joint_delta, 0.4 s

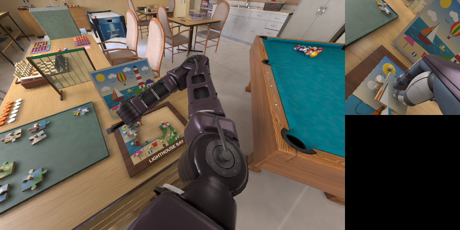R joints 102 68 -118 136 44 -81 103, 421 -255 68, 0 0 -100, 89 -46 0, 3, tips 12 29 105, 20 42 106, 5 49 105, -8 34 51, -18 34 46. Torso joints 591. Base. Head -60 48. Camera 88 -76 510, 34 -58 -75, -87 -50 0

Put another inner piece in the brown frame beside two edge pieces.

R500498501502500497502497t500505499i500500499m501496499r500500500l500500500 B488483481
